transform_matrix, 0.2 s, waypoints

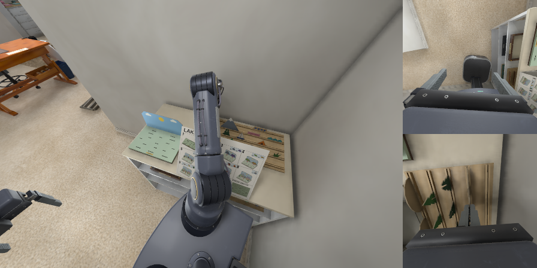R 312 -689 939, 0 0 -100, 21 -98 0, 2. L 420 149 1153, 0 0 -100, 0 -100 0, 110. Base. Head -58 52. Camera 13 -66 1589, 33 -52 -79, -85 -53 0
right matrix: 0.977 0.212 -0.002 0.312 0.212 -0.977 0.001 -0.689 -0.002 -0.002 -1.000 0.939; gripper: 0.002
left matrix: 1.000 0.000 -0.002 0.420 0.000 -1.000 0.002 0.149 -0.002 -0.002 -1.000 1.153; gripper: 0.110
base: 0.000 0.000 0.000
head: -1.010 0.901

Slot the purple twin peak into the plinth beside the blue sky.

right matrix: 0.977 0.212 -0.002 0.314 0.212 -0.977 0.001 -0.679 -0.001 -0.002 -1.000 0.969; gripper: 0.000
left matrix: 1.000 0.000 -0.001 0.420 0.000 -1.000 0.001 0.150 -0.001 -0.001 -1.000 1.153
